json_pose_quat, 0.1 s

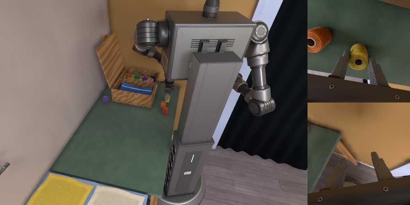R 340 -249 188, 68 13 -72, 20 -98 2, 50. L 345 47 45, 0 0 -100, 93 -37 0, 36. Base. Camera -757 387 969, 74 -16 -65, -16 -99 6
{"right": {"position": [0.340, -0.249, 0.188], "rotation": [0.031, -0.921, -0.097, -0.375], "gripper": 0.050}, "left": {"position": [0.345, 0.047, 0.045], "rotation": [0.001, 0.827, 0.562, 0.001], "gripper": 0.036}, "base": [0.000, 0.000, 0.000]}

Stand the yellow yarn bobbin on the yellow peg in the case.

{"right": {"position": [0.340, -0.248, 0.188]}, "left": {"position": [0.345, 0.047, 0.053], "gripper": 0.026}}
